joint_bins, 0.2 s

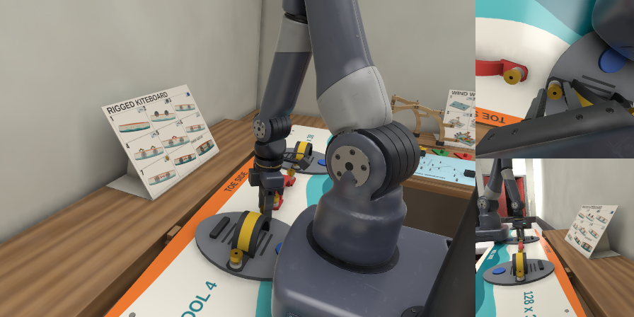R joints 29 34 131 -1 15 117, 268 -114 54, 0 -1 -100, -58 81 -1, 36. Torso joints 594. Base. Camera 83 482 477, 37 -83 -42, -91 -42 3

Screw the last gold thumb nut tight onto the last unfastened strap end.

129 127 127 130 131 35 84 128 128 128 128
